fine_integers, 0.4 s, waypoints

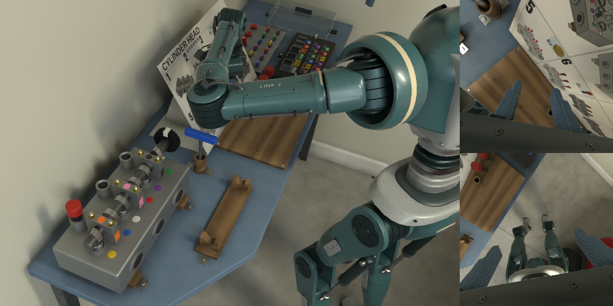R 342 -85 416, 0 0 -100, 0 -100 0, 110. L 456 303 155, 0 0 -100, 98 -18 0, 43. Base. Camera -415 815 942, 59 -37 -72, -47 -88 7
34163,-8549,41562,-31389,2,-12,11000,45622,30344,15529,24159,20081,13,4334,0,0,0

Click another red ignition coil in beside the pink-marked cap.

34168,-8557,41558,-31381,-2,-5,11000,52043,17003,13676,24144,20056,23,4334,-2,-22,1
